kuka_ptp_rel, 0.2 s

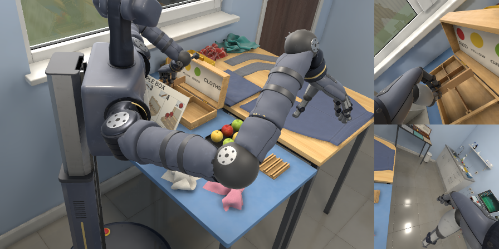R joints 111 44 -72 92 -101 97 -135, 568 -224 536, 0 0 -100, 100 0 0, 96, tips 15 -12 123, 21 106 124, 4 106 125, -13 107 122, -28 104 102. L joints 52 102 -87 115 57 -88 151, 233 604 130, 0 5 -100, 59 -80 -4, 0, tips 15 -40 124, 25 -53 125, 4 -53 125, -10 -43 56, -22 -41 51. Torso joints 726. Base. Camera 121 -965 1061, 11 79 -60, 99 -9 7

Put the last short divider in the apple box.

L: PTP_REL {A1 -1.40, A2 -1.63, A3 -1.68, A4 -2.47, A5 -1.09, A6 2.86, A7 0.90}
